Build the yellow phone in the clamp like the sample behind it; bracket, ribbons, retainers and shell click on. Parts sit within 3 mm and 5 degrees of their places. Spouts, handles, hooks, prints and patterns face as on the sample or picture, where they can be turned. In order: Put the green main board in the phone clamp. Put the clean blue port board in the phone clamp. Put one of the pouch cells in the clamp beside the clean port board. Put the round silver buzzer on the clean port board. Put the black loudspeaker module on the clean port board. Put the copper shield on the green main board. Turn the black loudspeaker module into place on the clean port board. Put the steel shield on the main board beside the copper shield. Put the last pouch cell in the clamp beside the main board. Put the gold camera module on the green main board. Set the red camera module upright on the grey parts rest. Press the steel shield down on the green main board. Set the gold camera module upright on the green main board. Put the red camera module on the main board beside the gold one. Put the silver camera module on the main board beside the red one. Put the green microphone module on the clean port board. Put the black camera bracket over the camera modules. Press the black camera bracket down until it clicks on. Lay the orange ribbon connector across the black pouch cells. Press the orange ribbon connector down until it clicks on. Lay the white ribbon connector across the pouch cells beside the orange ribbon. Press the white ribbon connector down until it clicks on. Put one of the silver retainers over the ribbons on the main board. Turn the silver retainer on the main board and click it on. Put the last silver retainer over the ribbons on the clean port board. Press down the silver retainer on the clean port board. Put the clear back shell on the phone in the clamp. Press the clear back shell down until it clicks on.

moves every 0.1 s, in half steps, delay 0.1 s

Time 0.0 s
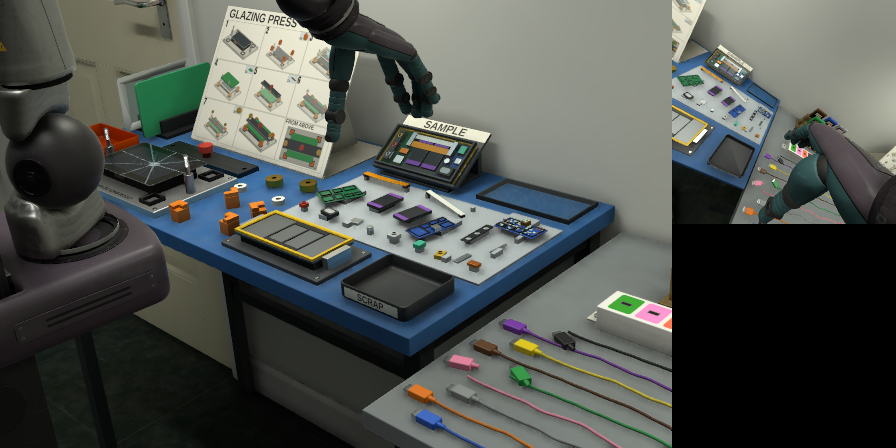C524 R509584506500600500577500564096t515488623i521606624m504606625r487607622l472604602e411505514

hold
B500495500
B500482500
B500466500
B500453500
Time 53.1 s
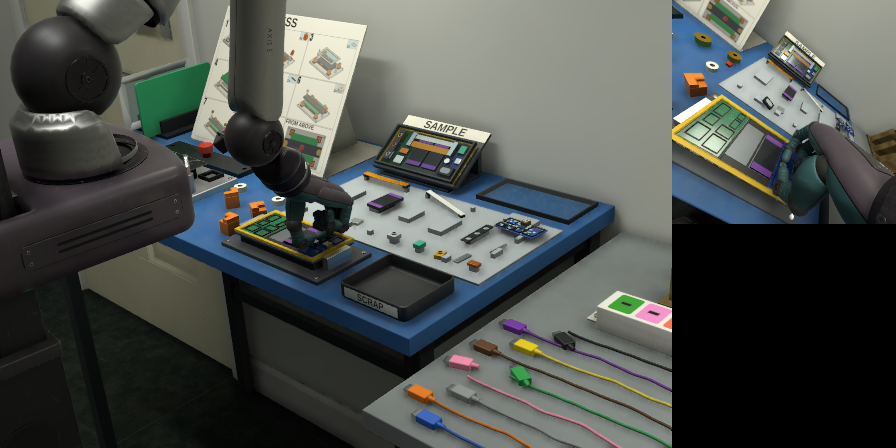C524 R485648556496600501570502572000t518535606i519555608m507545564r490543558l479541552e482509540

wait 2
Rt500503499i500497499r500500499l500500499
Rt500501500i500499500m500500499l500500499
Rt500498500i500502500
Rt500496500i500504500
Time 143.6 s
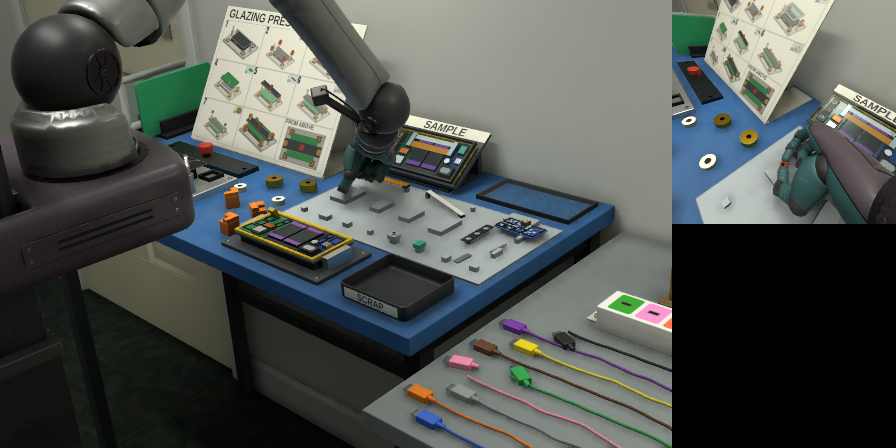C524 R494650612454588510525502597002t517535606i518557608m507545563r490543556l478542551e470531566

R501502496505500515500
R501500496504500508500
hold
hold
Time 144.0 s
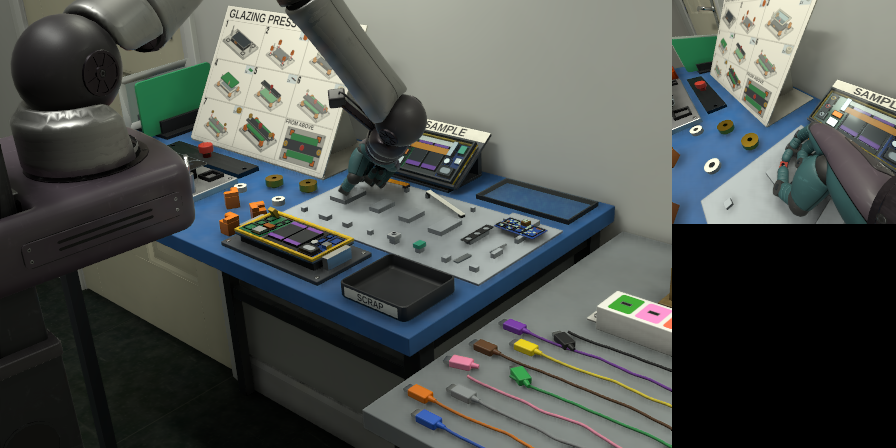C524 R494650612445582513525502597002t517535606i518557608m507545563r490543556l478542551e474535564

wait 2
R499500497
R496500499500504500500
R496500499500508500500
R496500499
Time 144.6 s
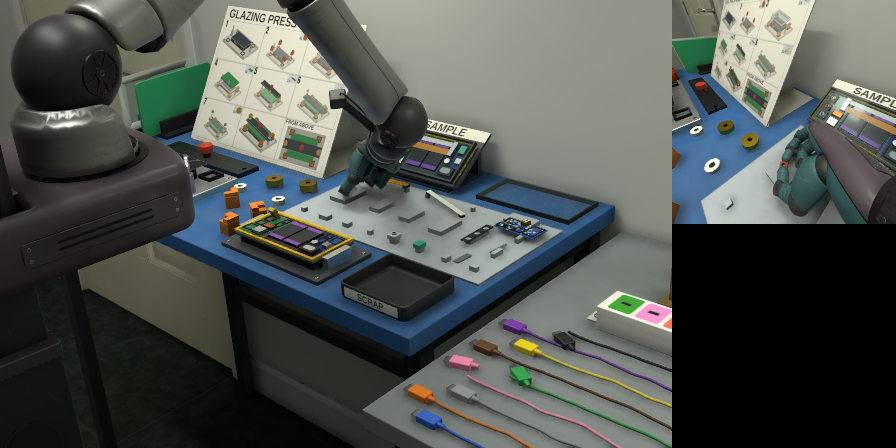C524 R494650612444582513525501597002t517535606i518557608m507545563r490543556l478542551e475535564

R498502499
R499506497
R499506497
hold
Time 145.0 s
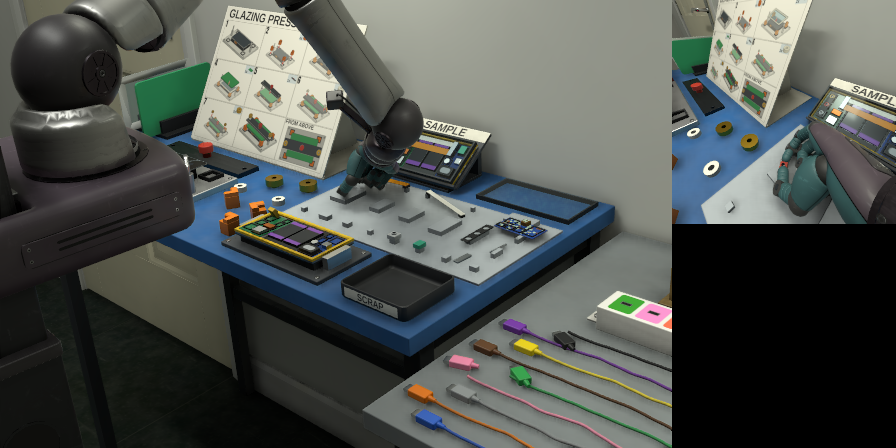C524 R494651613445582515528501596002t517535606i518557608m507545563r490543556l478542551e474535564

hold
hold
Rt500502499i500497498
Rt499500500i500499500
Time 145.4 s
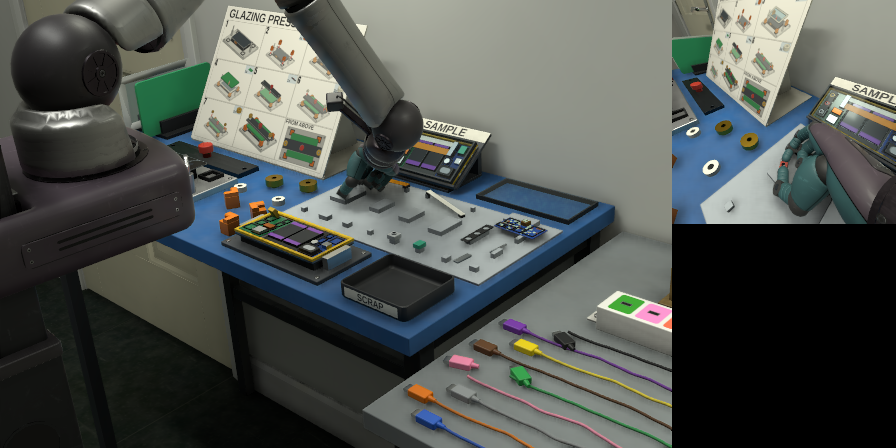C524 R494651613445582515528501596002t517535606i518557608m507545563r490543556l478542551e474535564

Rt500498500i500502500
Rt500495501i499505500
hold
Rt500499500i499504500m500499503r500499502l500499501
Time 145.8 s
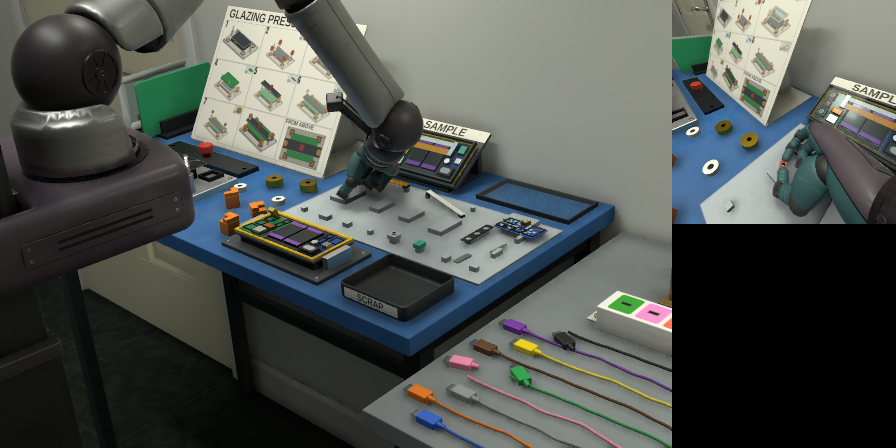C524 R494651613445582515528501596005t517532606i518559608m507545563r490543556l478542551e474535564

Ri500502500m500499507r500497503l501498505
Rm500498507r500498506l500499503
Rm500499507r500499504l501499506
Rm500500505r500500503l501499504
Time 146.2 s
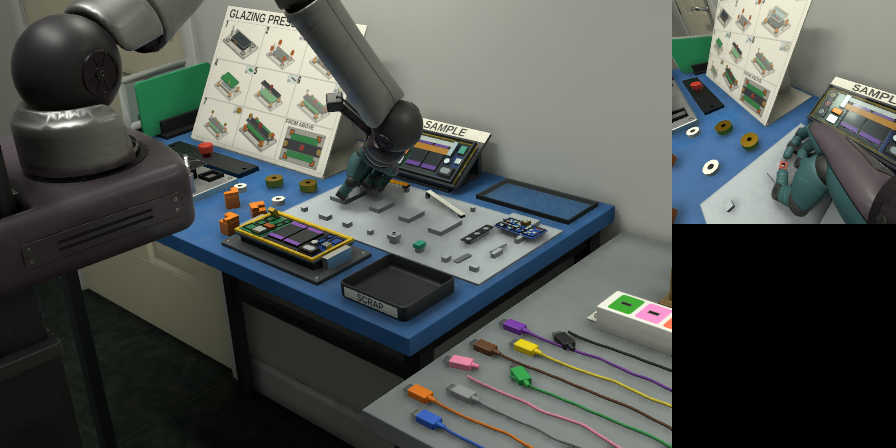C524 R494651613445582515528501596007t517531606i518563608m507544569r490540559l478540554e474535564

Rr500500502
Rr500500502
R499496497r500500502l500500501
R499490496r500500502l500500501
R493478491501496498500r500500502
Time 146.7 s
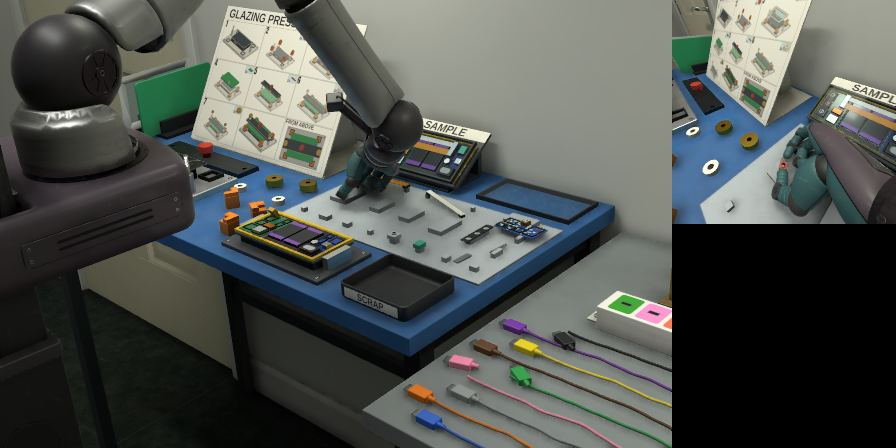C524 R494651613445582515528501596007t517531606i518563608m507544574r490540564l479539559e474535564

R486466480502492494500r500500502
R473460467502484488500
R463460455504478482500
R454466445504472476500
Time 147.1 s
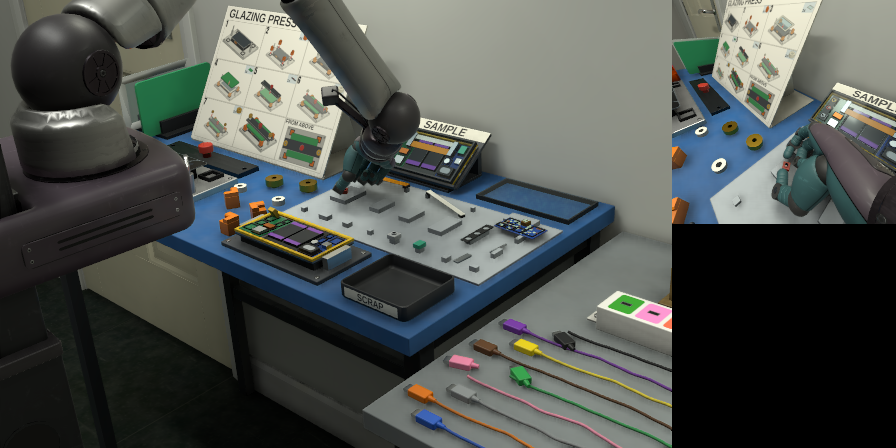C524 R492647610446583514525500597007t517531606i518563608m507544574r490540566l479539559e473530563

R448470437505470474500
R443476433506468472500
R441480432506466472500e463456496
R440486430506464472500e463462497
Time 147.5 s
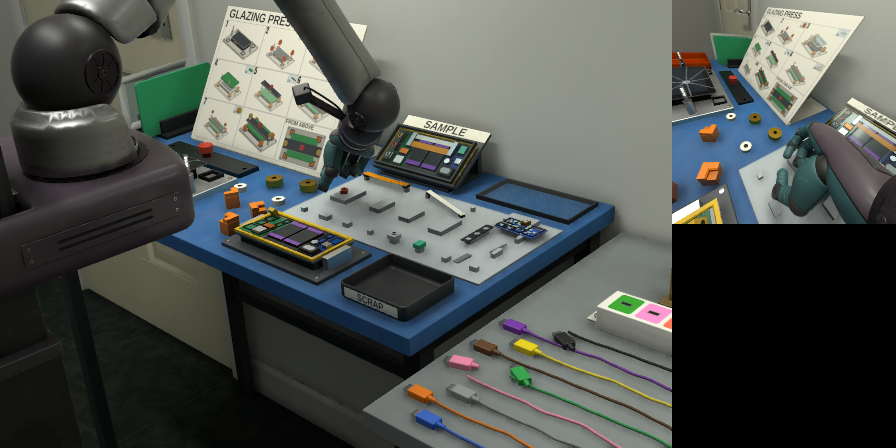C524 R485643601457590508509495599007t517531606i518563608m507544574r490540566l479539559e468521562

R440490430506464472500
R440494430506464472500
R440496430506466472500
R440500430506466472500
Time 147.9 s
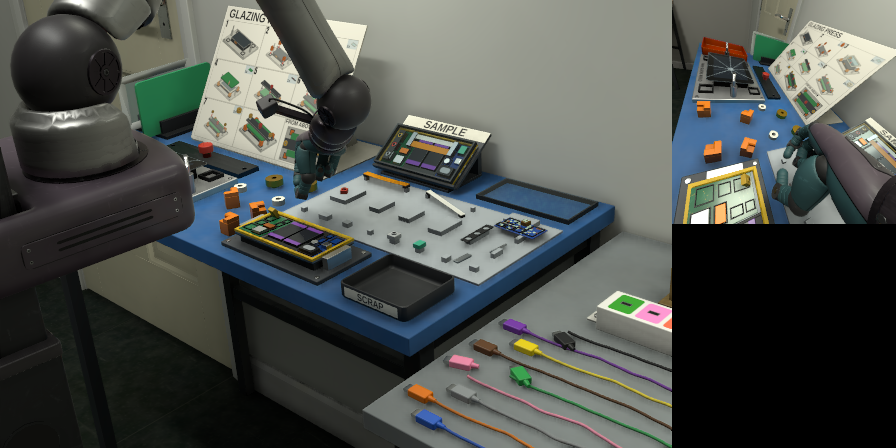C524 R475641590471596504488492599007t517531606i518563608m507544574r490540566l479539559e462515561

R440504430503466473500
R445508434505468474500
R451512440504470478500
R462516452502476482500e480506514
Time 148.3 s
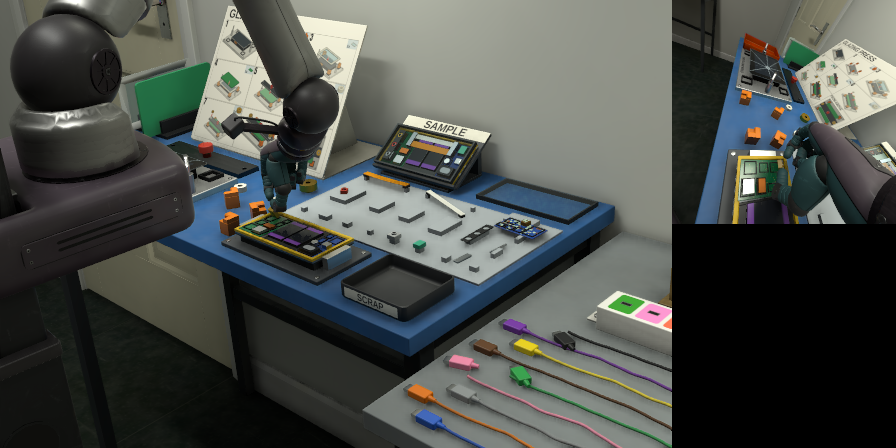C524 R466642579485599503469493595007t517531606i518563608m507544574r490540566l479539559e457511561

R472518465503482486500
R483518477
R490512486501494496500
hold
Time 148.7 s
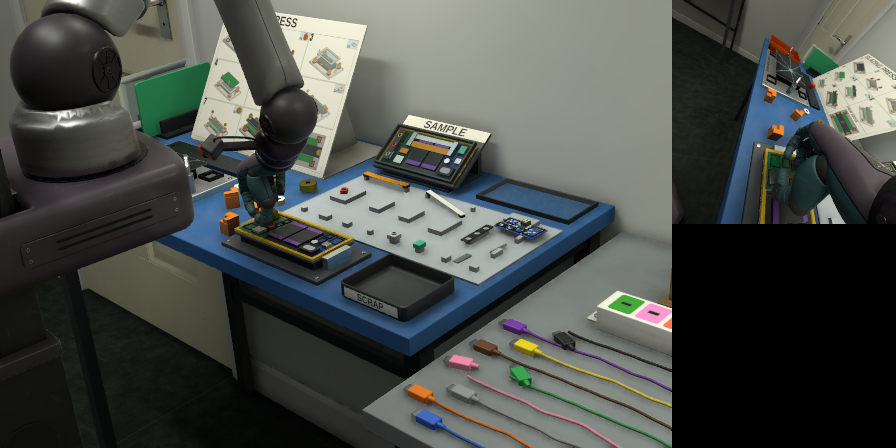C524 R462645573494600503458494590007t517531606i518563608m507544574r490540566l479539559e455512563

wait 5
R500498500
hold
hold
hold
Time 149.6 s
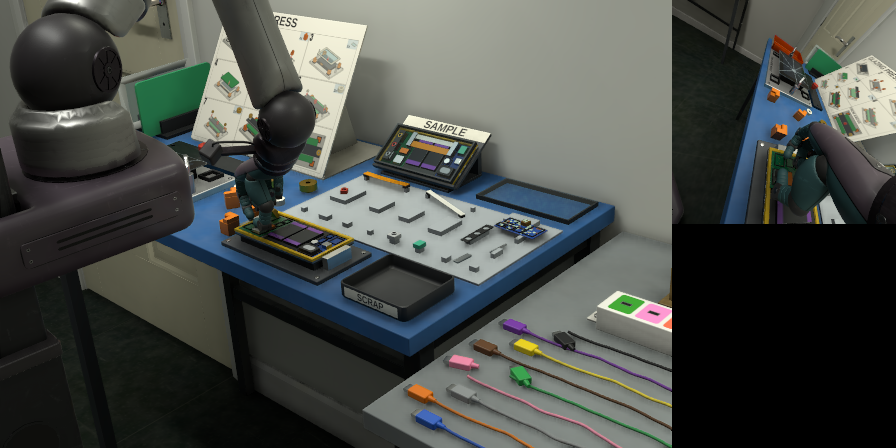C524 R461645572494600503456495590007t517531606i518563608m507544574r490540566l479539559e455513563

hold
R499502497
R499504497
R499506497
R501506498
R501506496501502498500
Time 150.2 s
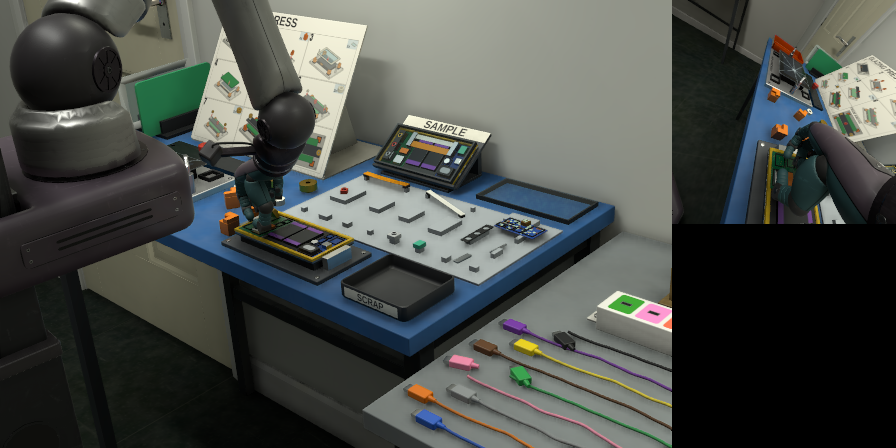C524 R461646573494600503456495590007t517531606i518563608m507544574r490540566l479539559e455514564

R501506496
R499498497500500500500t501500501
hold
Rt501499502
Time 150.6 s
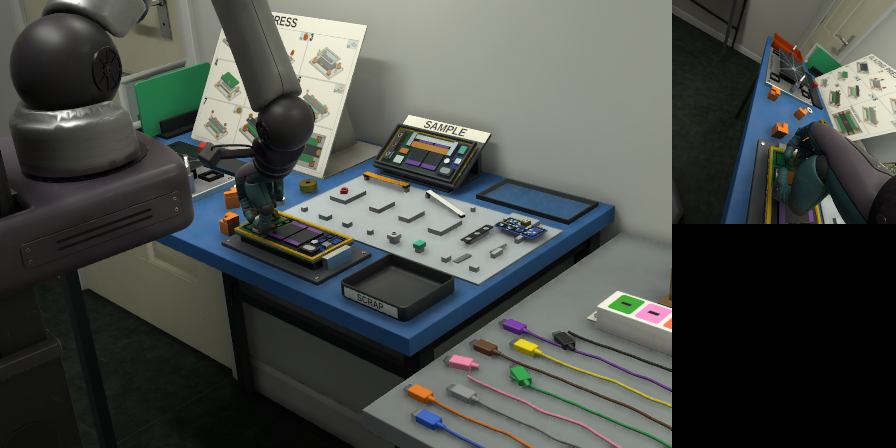C524 R461646572495600503457495590006t517532605i518563608m507544574r490540566l479539559e455514564

hold
Rt500499501
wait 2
R501500498
R503502499501500498500t500498500
R504502499
R504502499
R504502501
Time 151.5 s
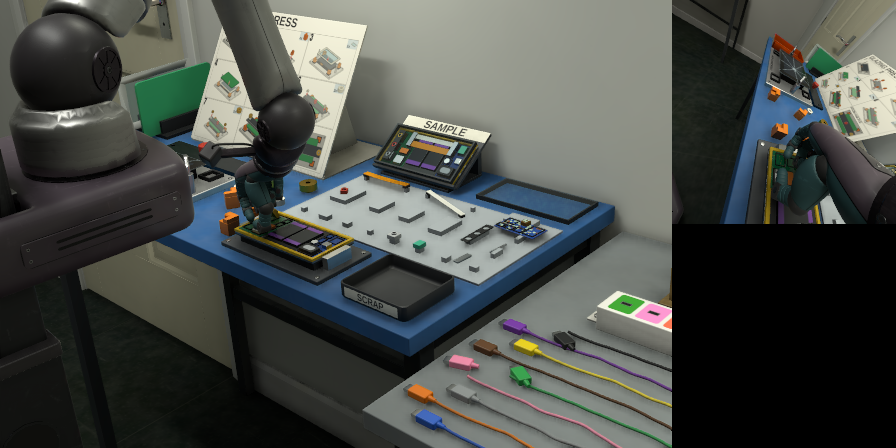C524 R461646573495600503457495590007t518531606i518563608m507544574r490540566l479539559e455514564

R504504501
R504504501
hold
hold
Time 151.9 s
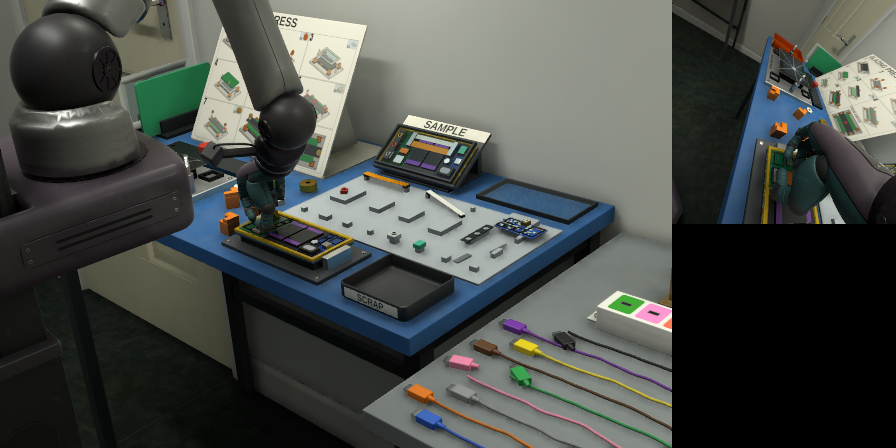C524 R462646573495600503457495590008t518531605i518563608m507544574r490540566l479539559e455514564

Rt499499502
R499498496
R498490495
R498488495t500499502
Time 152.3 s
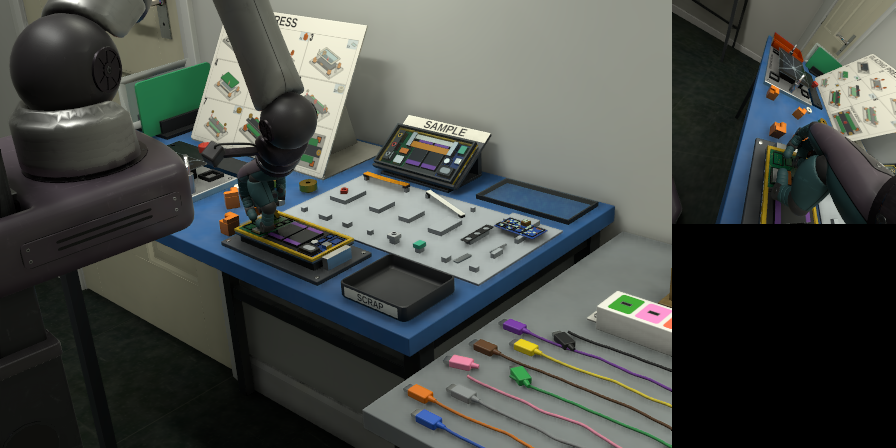C524 R462646573495600503456495590007t517531606i518563608m507544574r490540566l479539559e455514564

hold
Rt500501500
R501496498t500501499
hold
hold
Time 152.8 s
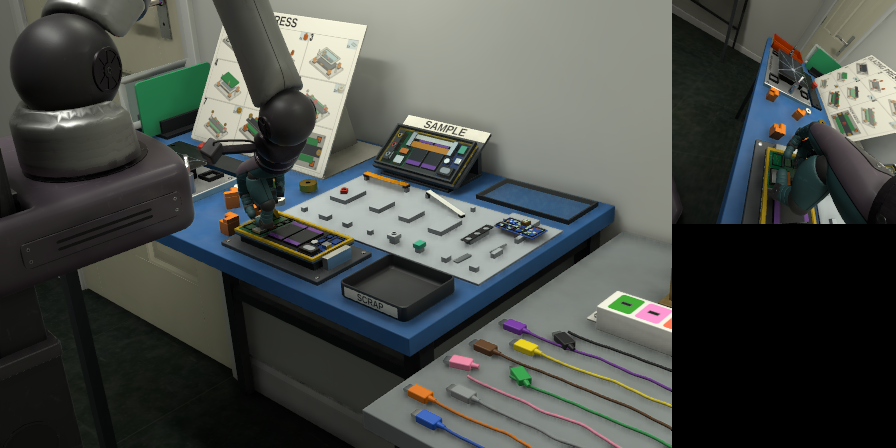C524 R462645573495600503457495590007t517531607i518563608m507544574r490540566l479539559e455513563

R496498494
R493498491
R484502484
R480508480
R481512481499502502500
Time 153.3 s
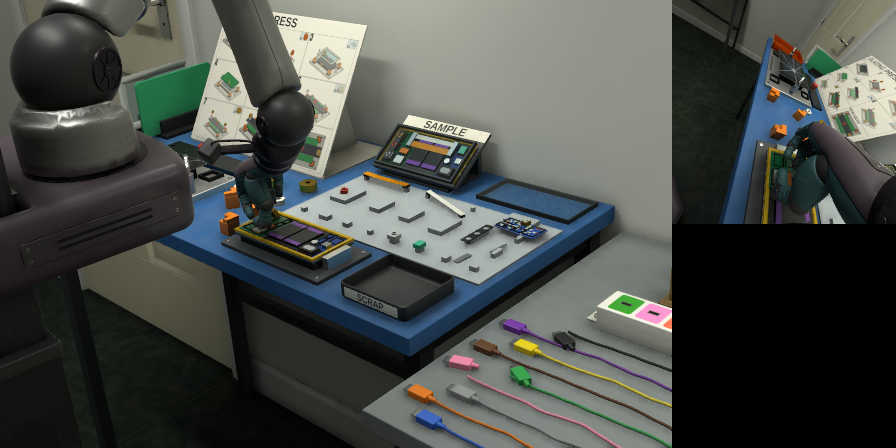C524 R461645572495600503457495590007t517531607i518563608m507544574r490540566l479539559e455512563

R488510487
R496508494
R501504498
R502502501
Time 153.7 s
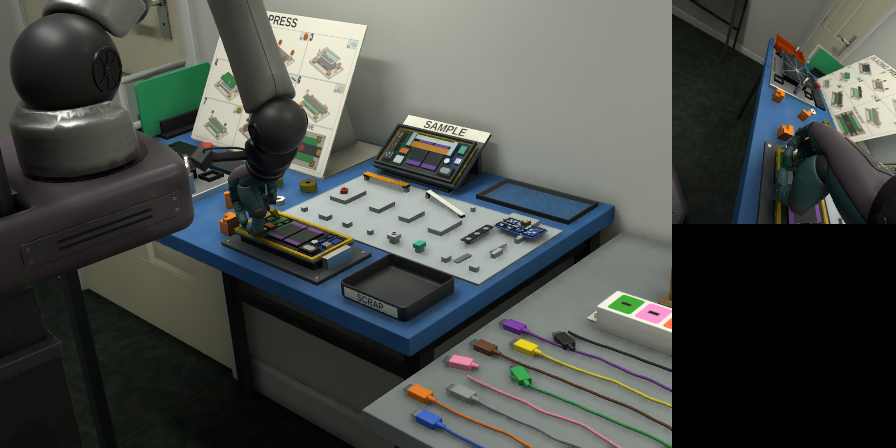C524 R459647570494600503457495590007t517531607i518563608m507544574r490540566l479539559e455514564

R504500501
R504500501
R504500501
R504500501
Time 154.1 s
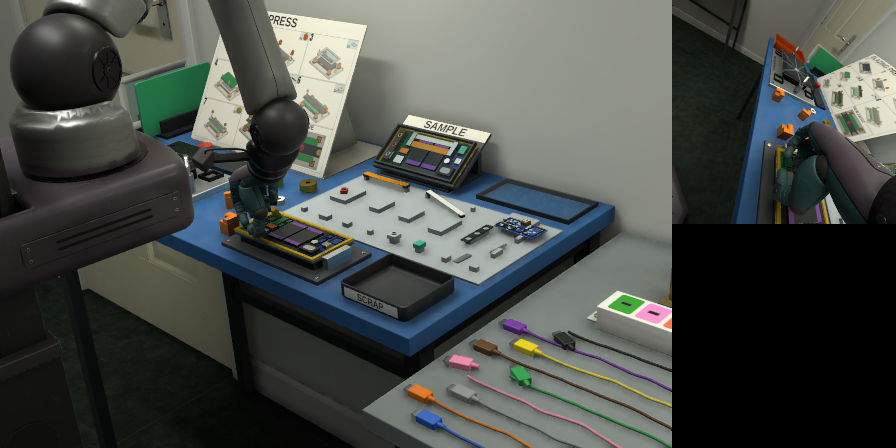C524 R459647571494600503457495590007t517531607i518563608m507544574r490540566l479539559e456514564

R504500501
R504500501
R502500501
R500498500
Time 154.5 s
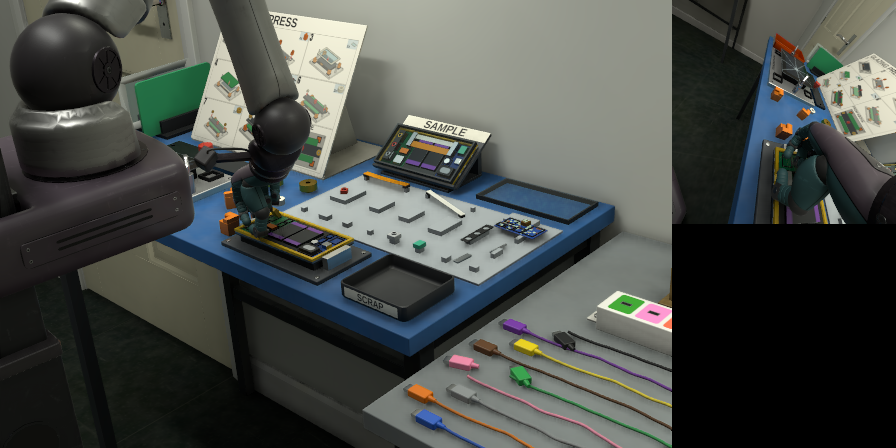C524 R460647571494600503457495590007t517531607i518563608m507544574r490540566l479539559e456515564

R499494497
R499488497
R499482496
hold
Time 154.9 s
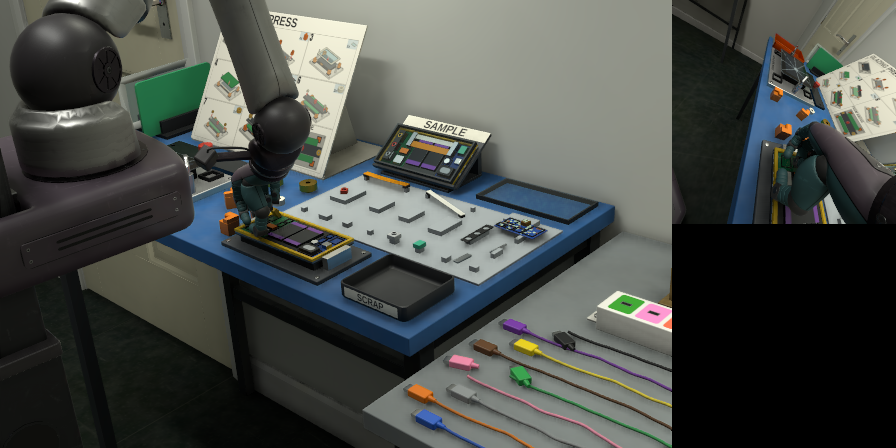C524 R460647571494600503457495590007t517531607i518563608m507544574r490540566l479539559e456514564

hold
R499496497
hold
hold
R502490501500496500500
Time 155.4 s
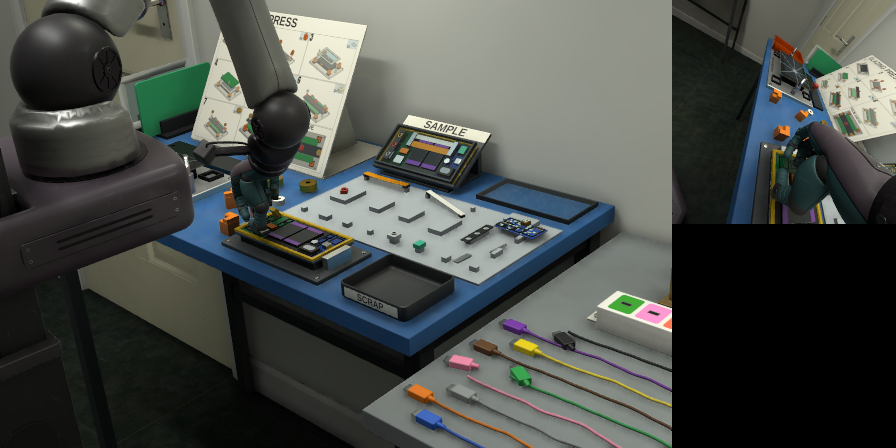C524 R460645571494600503457495590007t517531607i518563608m507544574r490540566l479539559e455512563

R507482505501494498500
R514478515499486497500
R519478524497480497500
R527482537495472496500
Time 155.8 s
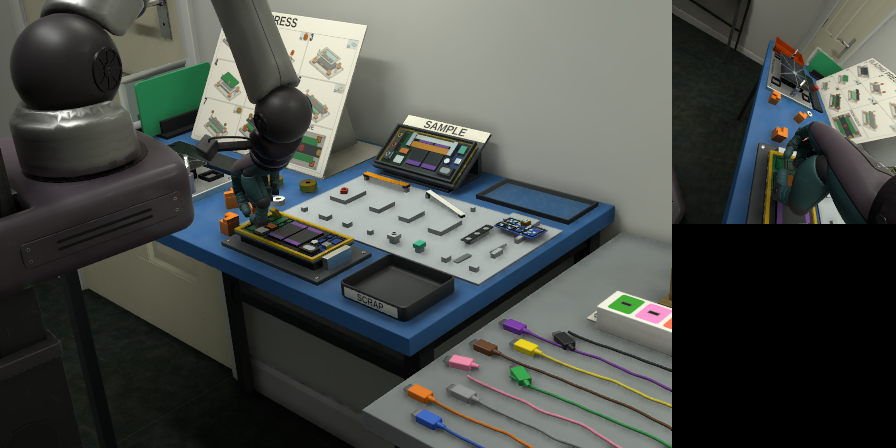C524 R460643572495600503455495589007t517531607i518563608m507544574r490540566l479539559e454510562

R531488545495466496500e480502508
R533494546495466496500
R530500540495468496500
R523504531495476496500
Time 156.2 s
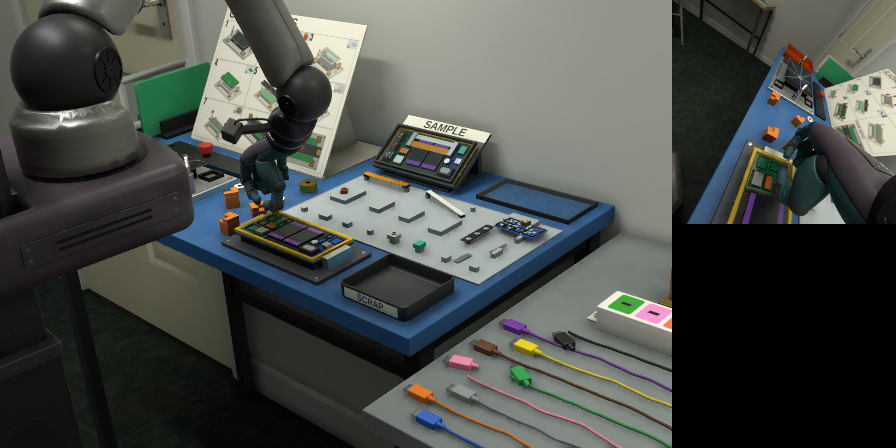C524 R465641579497600499440499580007t517531607i518563608m507544574r490540566l479539559e451510562

R517508523497482497500
R511508512
hold
hold
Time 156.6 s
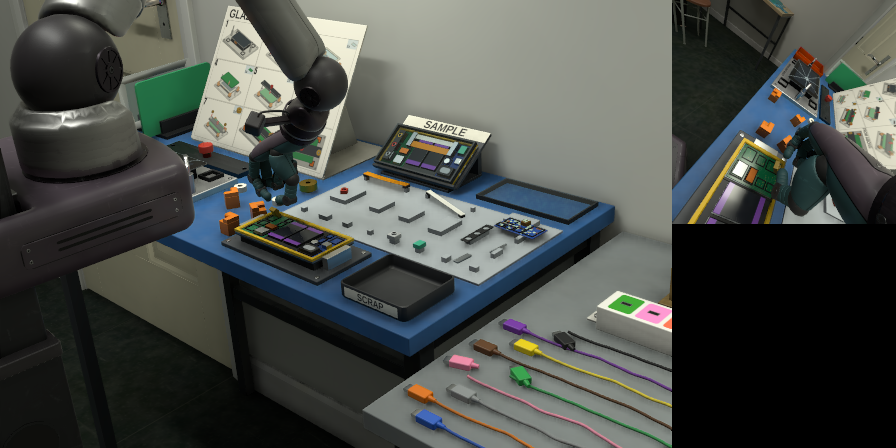C524 R468642583499600496431502572007t517531607i518563608m507544574r490540566l479539559e451512565

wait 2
R499496497497500501500t500498500i499501500
R501496498495500507500
R501496498490500511500i500501500
R501496498486500516500
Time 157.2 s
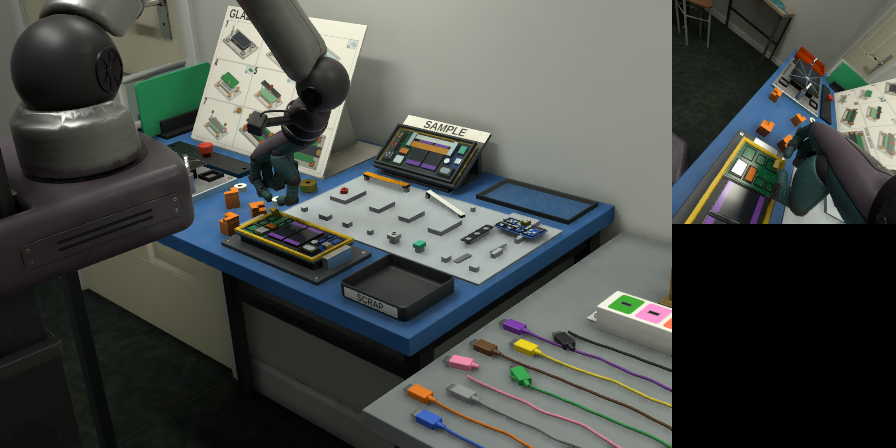C524 R468642584498600495431502572009t517530606i518564608m507544574r490540566l479539559e451513565

R503498499479500522500
R502498501475500527500
R502500501472502532500
R501500498469502534500
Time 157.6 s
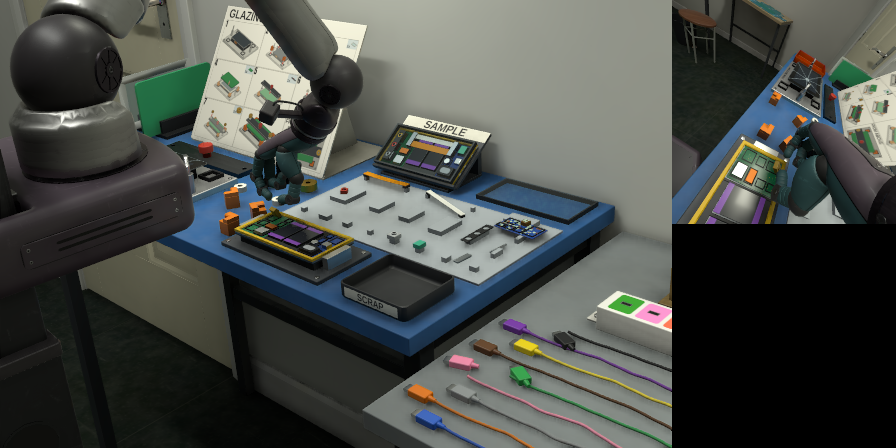C524 R468642584487598486431501572010t517530607i518564608m507544574r490540566l479539559e452517567

R501502498469502534500
R503502497469500534500
R503504497469500534500
R503504499469500534500
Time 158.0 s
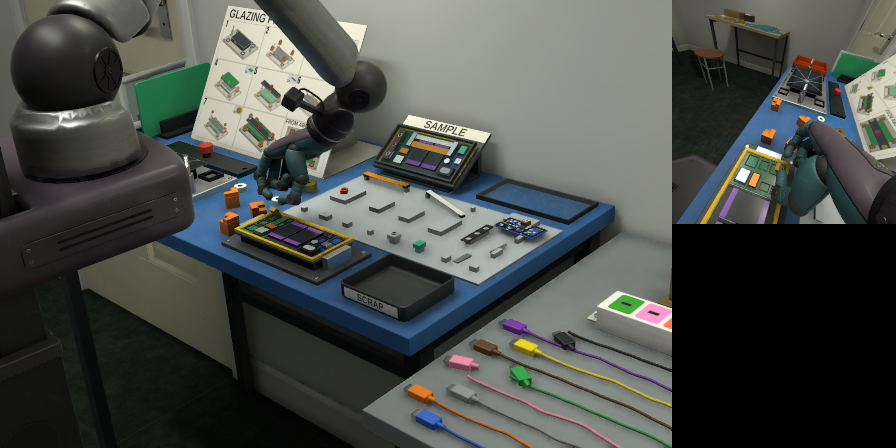C524 R468642583469590470431501572010t517529607i518564608m507544574r490540566l479539559e457525569

R501506498469502534500
R501508498469502534500
R501508498472502530500
R501508498478502526500
